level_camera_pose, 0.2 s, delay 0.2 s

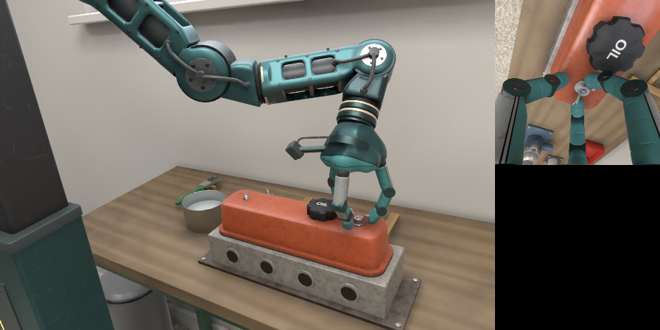R 144 336 573, 0 100 0, 60 0 80, 29, tips 0 -21 152, 16 9 152, -24 14 154. Base. Camera 498, -4 37 93, 100 10 0
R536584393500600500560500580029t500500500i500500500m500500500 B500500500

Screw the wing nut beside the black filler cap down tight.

R538583393500600501543499590013i510506502m524486489
